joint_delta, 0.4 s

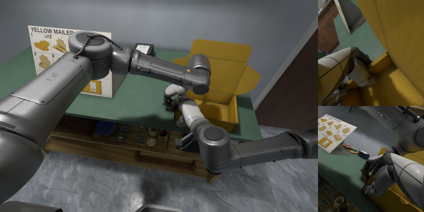R joints 53 46 -94 134 -23 -78 108, 508 -16 75, 45 31 -84, 84 18 52, 48, tips 13 18 134, 25 82 135, 6 83 135, -11 84 131. L joints 85 21 -89 92 82 -98 167, 605 -18 21, -7 -21 -97, -17 -96 22, 24, tips 15 -30 135, 25 -70 135, 7 -70 136, -11 -71 131. Torso joints 625. Base. Camera 128 8 561, 65 8 -76, 12 -99 0

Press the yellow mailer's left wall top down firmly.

R499502503484520520506501t500500500i500500500m499501502r500500500 L500499500496501500497499t500500500i500500500m500500500r500500500 B500500500
